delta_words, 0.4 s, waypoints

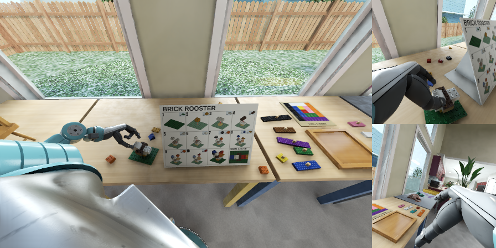R 601 271 76, 41 71 58, 87 -50 1, 96, tips 15 -12 123, 21 106 124, 4 106 125. L -243 481 349, 62 77 -17, -25 0 -97, 27, tips 15 -18 124, 16 -76 125, 6 -43 74. Base. Head 36 46. Camera 584, 0 72 69, 100 0 0

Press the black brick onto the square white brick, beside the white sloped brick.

R right 0 L right 94 down 9 away 113 tipright 2 open 2t500501500i500499500m500500501 B500500500
